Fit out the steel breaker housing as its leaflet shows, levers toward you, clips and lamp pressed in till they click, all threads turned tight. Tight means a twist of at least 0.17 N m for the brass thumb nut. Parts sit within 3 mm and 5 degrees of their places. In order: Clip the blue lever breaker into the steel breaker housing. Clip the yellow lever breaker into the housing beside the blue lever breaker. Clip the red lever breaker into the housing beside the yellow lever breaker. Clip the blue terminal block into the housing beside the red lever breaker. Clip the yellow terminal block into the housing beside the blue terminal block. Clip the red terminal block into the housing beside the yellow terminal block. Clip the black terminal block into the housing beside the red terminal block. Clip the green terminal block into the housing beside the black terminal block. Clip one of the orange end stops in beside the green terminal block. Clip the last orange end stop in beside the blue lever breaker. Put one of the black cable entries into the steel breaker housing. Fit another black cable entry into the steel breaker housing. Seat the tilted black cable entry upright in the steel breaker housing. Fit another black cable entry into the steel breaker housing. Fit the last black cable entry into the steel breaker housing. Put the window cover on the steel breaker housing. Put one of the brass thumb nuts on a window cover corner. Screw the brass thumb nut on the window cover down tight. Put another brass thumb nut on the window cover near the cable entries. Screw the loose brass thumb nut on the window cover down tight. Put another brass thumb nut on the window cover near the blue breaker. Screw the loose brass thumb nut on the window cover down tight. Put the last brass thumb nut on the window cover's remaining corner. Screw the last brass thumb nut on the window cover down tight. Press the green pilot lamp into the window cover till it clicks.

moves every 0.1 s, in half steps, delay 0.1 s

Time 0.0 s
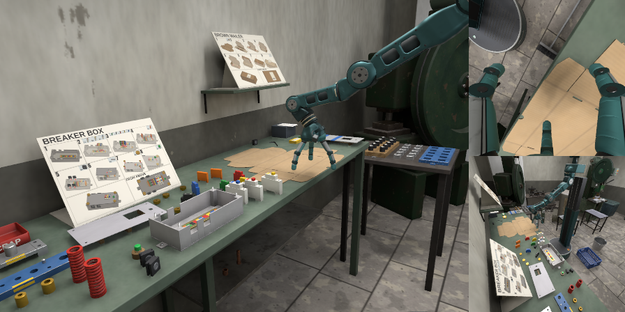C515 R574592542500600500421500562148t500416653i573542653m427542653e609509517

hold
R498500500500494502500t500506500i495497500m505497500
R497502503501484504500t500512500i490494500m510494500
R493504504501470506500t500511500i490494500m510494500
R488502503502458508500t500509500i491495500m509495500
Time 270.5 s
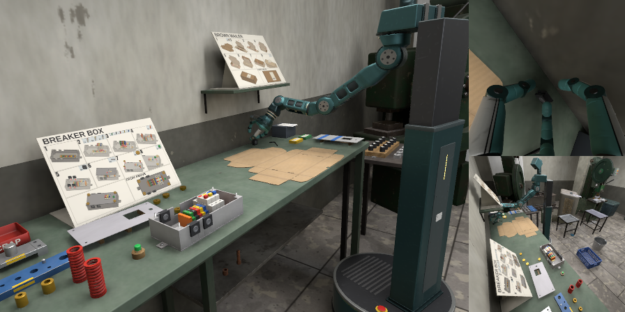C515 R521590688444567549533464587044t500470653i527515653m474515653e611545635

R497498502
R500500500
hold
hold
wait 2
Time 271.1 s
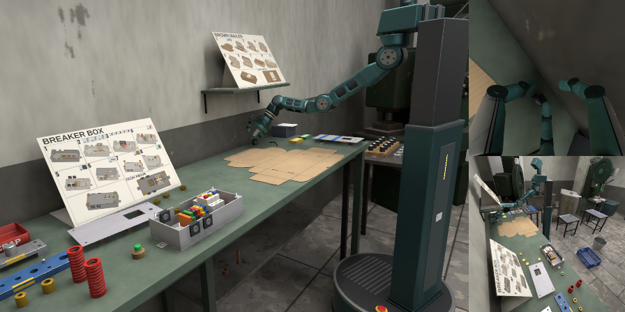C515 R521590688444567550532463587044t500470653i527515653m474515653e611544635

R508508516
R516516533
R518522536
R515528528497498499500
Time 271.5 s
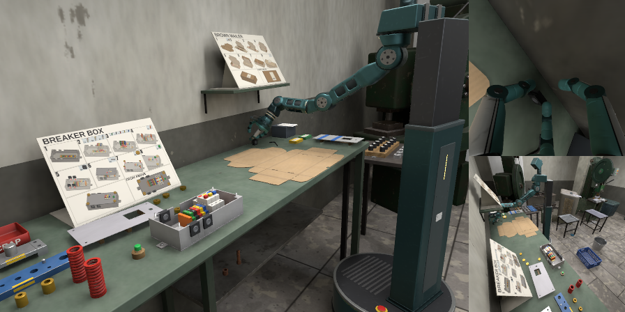C515 R523593693444567549532463587044t500470653i527515653m474515653e612542638

R508528516
R501522506500500500500
R500514500
R501504497
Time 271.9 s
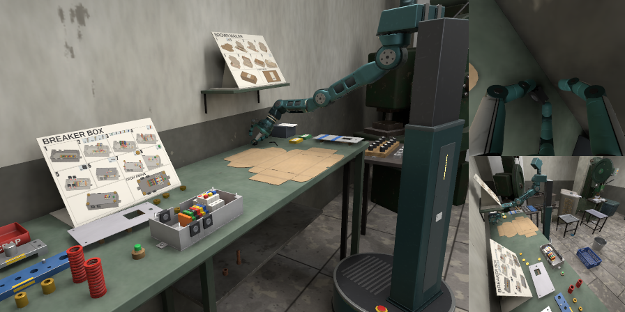C515 R524598696444567549532463587044t500470653i527515653m474515653e611538640

hold
Rt500504500i497498500m503498500
Rt500510500i492495500m508496500
Rt500505499i497498499m503498499
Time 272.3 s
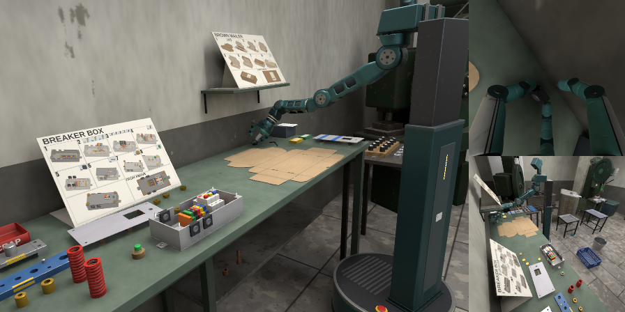C515 R524598695444567549532463587038t500473653i524514653m476514653e611539640

Rt500505498i494497498m506497498
Rt500507496i492495496m511494495
Rt500510496i489494495m513492494
hold
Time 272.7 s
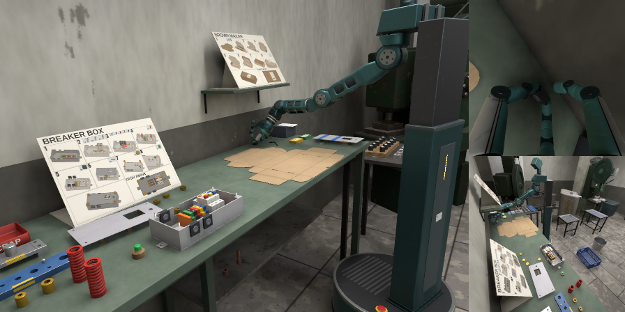C515 R524598695444567549532463587029t500475652i515509649m478513652e611539640

Rt500510497i495497498m513493495
Rt500510496
hold
hold
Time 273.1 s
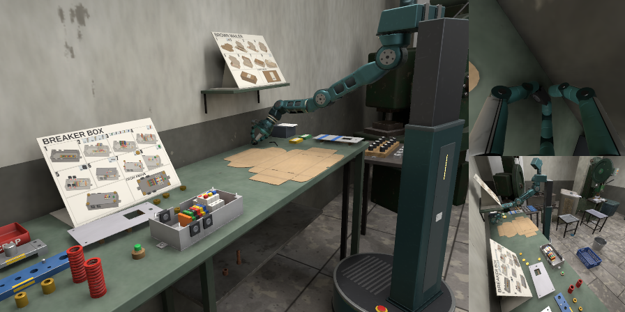C515 R524598695444567549532463587025t500476652i510506647m478513652e611539640

R500490500
R500480500
R500472500
R500470500
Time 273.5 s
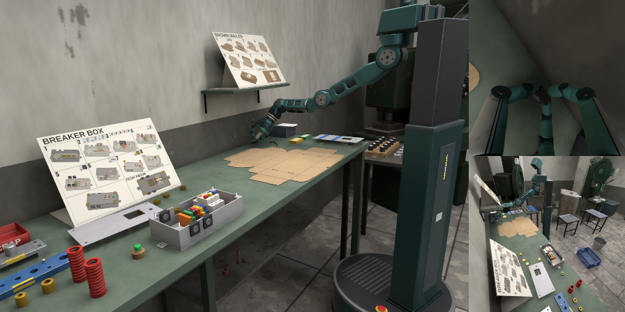C515 R524594695444567549532463587024t500476652i510506647m478513652e612540640

R500472500
R500480500
R500490500
R501496502
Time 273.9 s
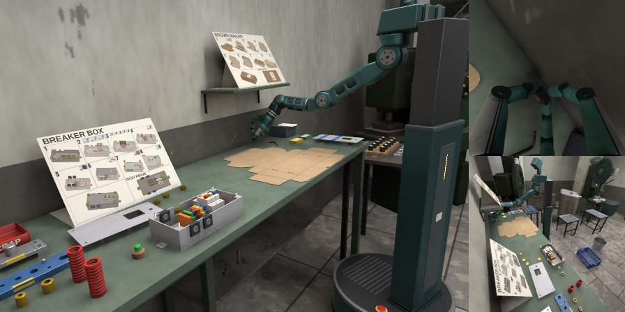C515 R524590695444567549532463587024t500476652i510506647m478513652e612541639

hold
hold
R500486496500502504500
R504476491500504512500
